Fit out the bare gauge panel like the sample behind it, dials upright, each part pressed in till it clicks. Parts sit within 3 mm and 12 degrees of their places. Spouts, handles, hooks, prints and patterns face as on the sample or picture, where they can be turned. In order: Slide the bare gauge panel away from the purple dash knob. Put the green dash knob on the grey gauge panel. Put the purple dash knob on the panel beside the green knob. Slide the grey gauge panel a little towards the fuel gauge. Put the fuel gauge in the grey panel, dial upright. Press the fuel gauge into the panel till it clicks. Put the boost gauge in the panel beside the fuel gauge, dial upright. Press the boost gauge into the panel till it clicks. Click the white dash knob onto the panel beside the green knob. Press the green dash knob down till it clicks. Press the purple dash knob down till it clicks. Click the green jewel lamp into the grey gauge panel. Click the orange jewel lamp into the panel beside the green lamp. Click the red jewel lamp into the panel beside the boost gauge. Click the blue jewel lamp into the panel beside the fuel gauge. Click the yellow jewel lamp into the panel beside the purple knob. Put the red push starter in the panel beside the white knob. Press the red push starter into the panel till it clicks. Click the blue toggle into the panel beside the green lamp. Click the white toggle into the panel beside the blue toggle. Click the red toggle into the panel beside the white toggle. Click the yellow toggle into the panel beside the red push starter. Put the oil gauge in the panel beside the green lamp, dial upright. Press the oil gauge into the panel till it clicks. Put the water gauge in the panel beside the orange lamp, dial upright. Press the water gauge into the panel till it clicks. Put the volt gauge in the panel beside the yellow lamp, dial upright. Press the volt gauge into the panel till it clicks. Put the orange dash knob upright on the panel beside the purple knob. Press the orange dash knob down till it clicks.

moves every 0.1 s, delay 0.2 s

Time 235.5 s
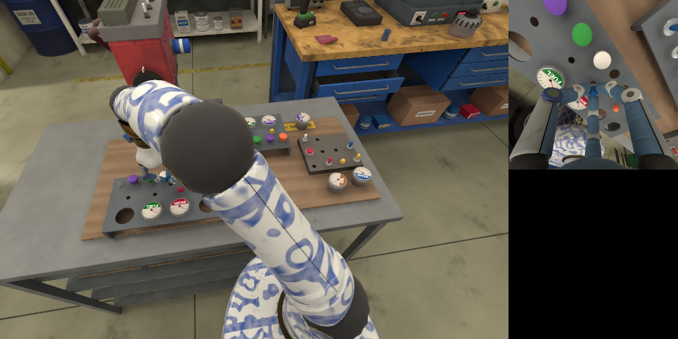C553 R436636348501600500587499549011t500486646i512507646m488507645e488546294

R493506498t500515491i480487486m518490488
R500503500t500514493i482488488m516491490
hold
hold
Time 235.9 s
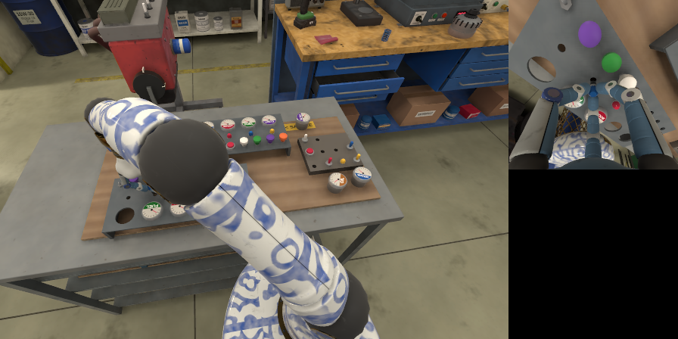C553 R429640345500600500588500548011t500487646i512507646m488507645e485549294

hold
hold
hold
hold
R501500501
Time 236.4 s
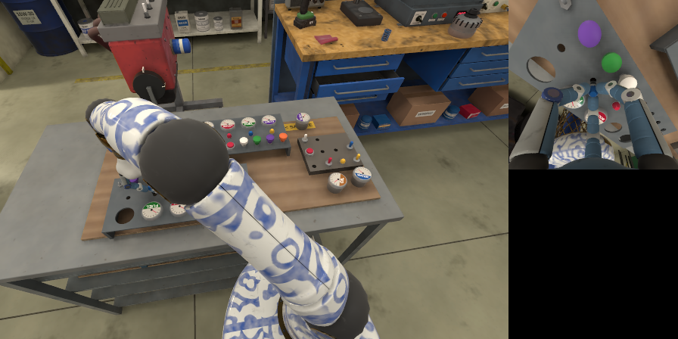C553 R429640345500600500588500548011t500486646i512507646m488507645e485549294

hold
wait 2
R500502500501500501500t500520488i475484481m524487483
R501504500501500503500t500523486i472483478m527485480
R501505499i472482477
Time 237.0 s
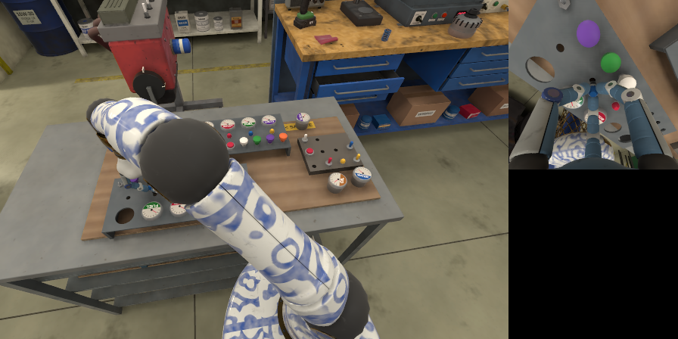C553 R429640346499600500588500548011t500486646i512506646m488507645e485548294

R500506500t500523486
R499510500
R500512500
R501511500
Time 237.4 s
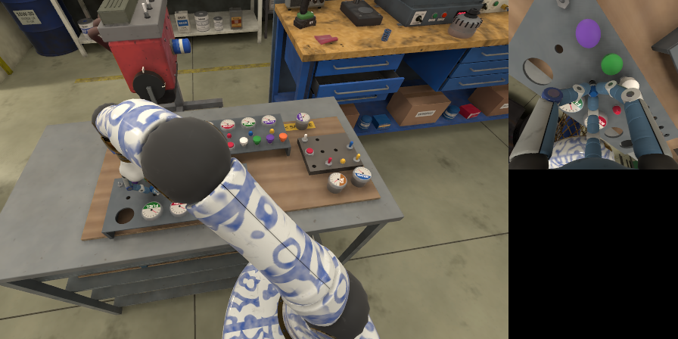C553 R429644346497600500588502548011t500487646i512506646m489506645e485549295

R501508500
R500507501
R500507501t500526483i469481473m530483476
R500509501t500529480i466479469m533482471
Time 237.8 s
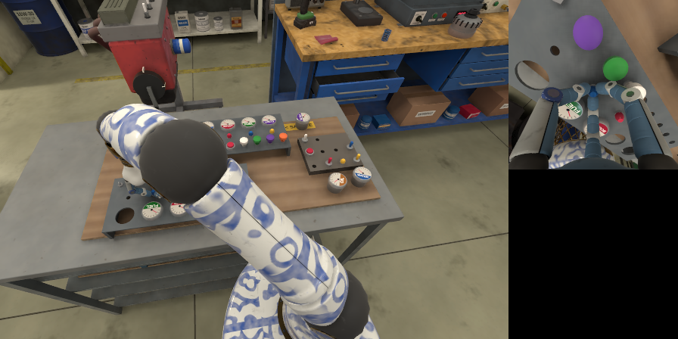C553 R429647346497600501588502548010t500487646i511506646m489506645e484550295

R501511501t500531477i463478464m536480466
R501511501t500531478i463479464
hold
hold
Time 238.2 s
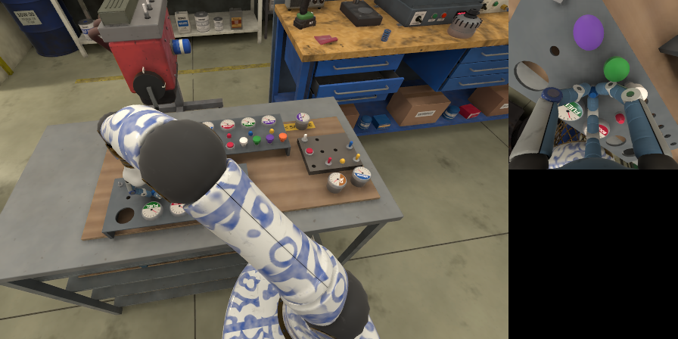C553 R428648346497600501588503548010t500487645i511506645m489506644e484550296

R501507501t500517490i479488485m521488486
R501505501t500499500i499500500m501500500
R501503501i501500500m499500500
R500500501t500499500i501501500m499501500
R500499501t500499500i501501500m499501500
R502495501i501501500
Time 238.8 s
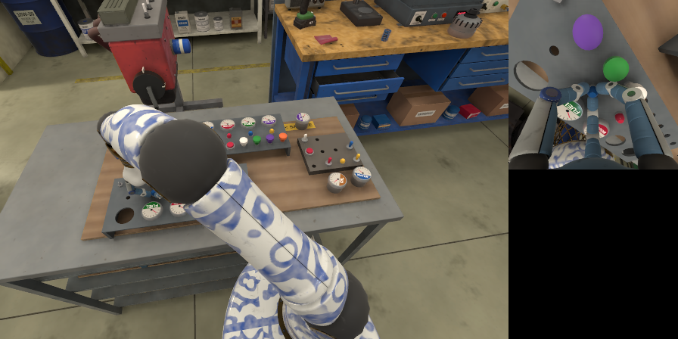C553 R429647345497600501588502548015t500484646i513507646m486507645e484550295

R506484502t500499499i501501500m500501499
R514475503
R531477507500499500500i502501500m499501500
R546485510500498500500t500499500i503501500m498501501
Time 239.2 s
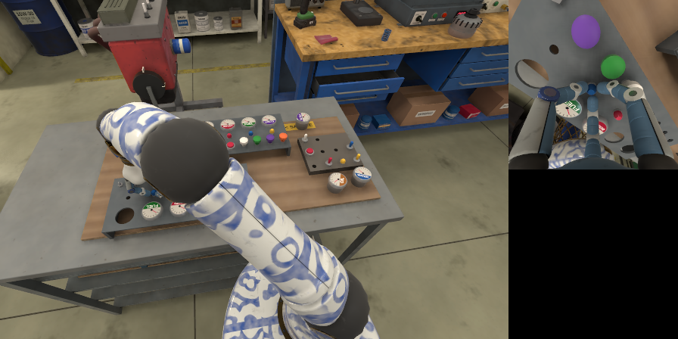C553 R432641346497600501588502548017t500483645i514508646m486508645e488546294

R555491512500497499500t500498502i503501501m498502502
R556496512i502501501m498502502
R555499513500498499500t500498501
R557499513500498499500m499501500
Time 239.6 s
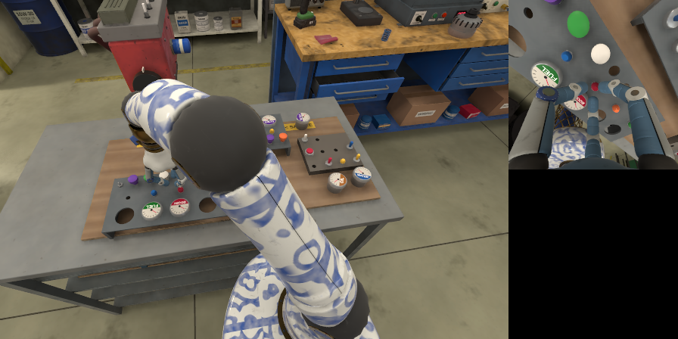C553 R450637351497600501586502550021t500481646i516509646m484509646e500538294

R557499512499498499500
R555500512499498499500
R554500513500498499500i501501500
R555500513500498500500
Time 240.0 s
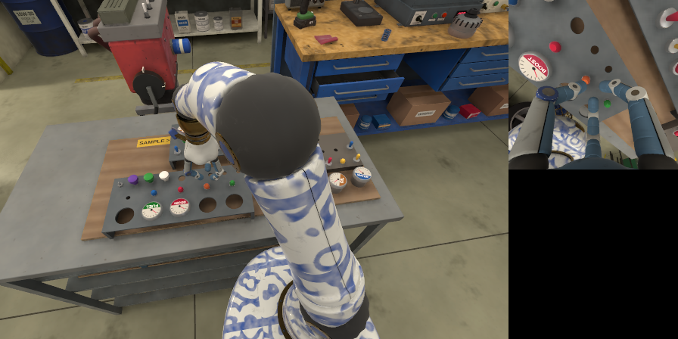C553 R475637357498600500585502553023t500480646i517509646m483510646e511534294

R555500513500498500500
R555500513500498499500
R556500512500498499500
R555500513500498499500
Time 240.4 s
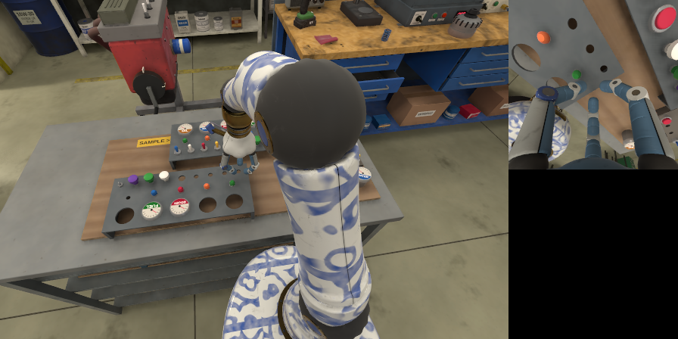C553 R499637363498600500583502555024t500480646i517510647m483510646e519532296

R555500513500498499500e508502509
R556500513500498499500
R555500513500498499500
R556500513500498499500
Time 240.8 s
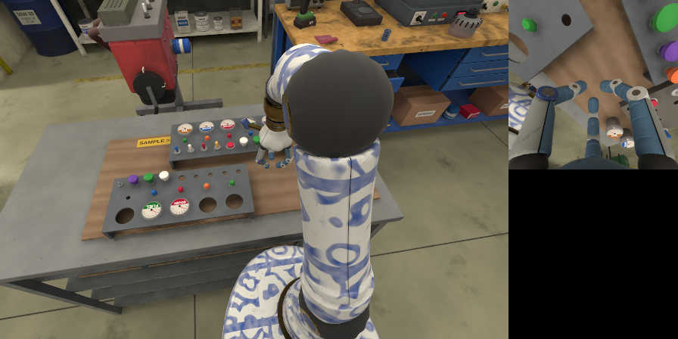C553 R526637369498600500581501558024t500480646i518510647m483510646e524532300

R556500513501498499500
R555500513501498499500
R556501513500498499500
R556503513500498500500
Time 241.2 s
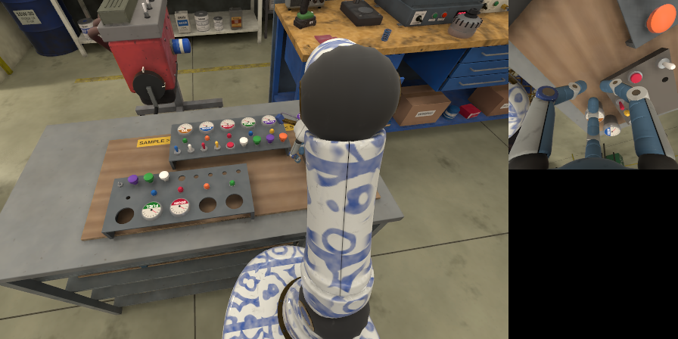C553 R547637374499600500580501560024t500480646i518510647m483510646e530535307

R555508513501498500500
R551514511501498499500
R539523509
R524527506501499499500
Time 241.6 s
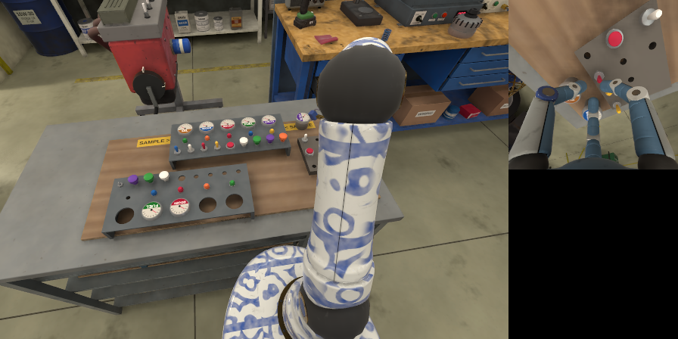C553 R571639380499600500578501563024t500480646i518510647m483510646e538541318

R510519502
R503508500
R500501500
hold
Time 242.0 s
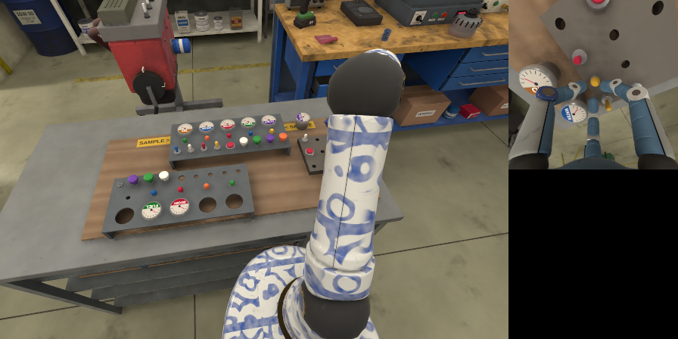C553 R580648382500600500577500564024t500480646i518510647m483510646e541545323

hold
R500500500
R500501500
R499505502
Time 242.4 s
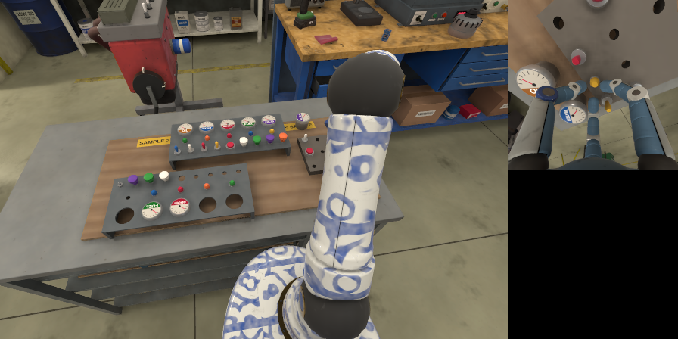C553 R580648382500600500577500564024t500480646i518510647m483510646e541545323

R498509504
R498511504
R499511502
R500507500500499500500
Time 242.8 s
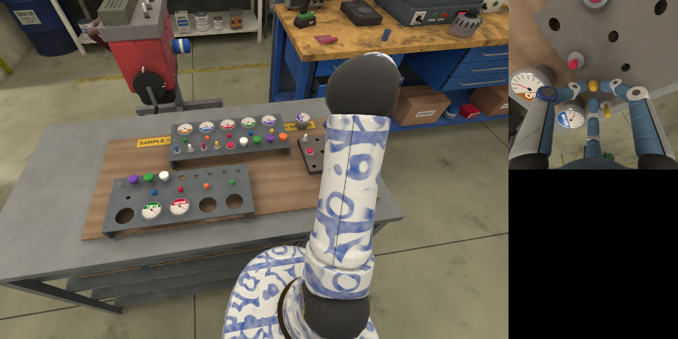C553 R580652384500600500577500564024t500480646i518510647m483510646e541547325

hold
hold
hold
Rt500505500i496498500m504498500
hold
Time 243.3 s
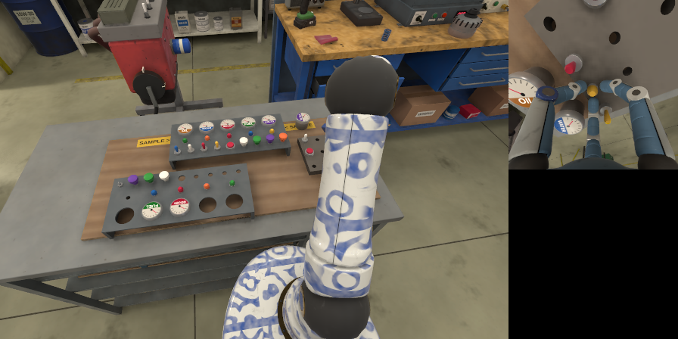C553 R580654384500600500576500565024t500480646i518510647m483510646e542547326

Rt500505500i496497500m504498500
Rt500505500i496497500m504497500
Rt500501500i496497500m504497500
Ri499500500m500499500
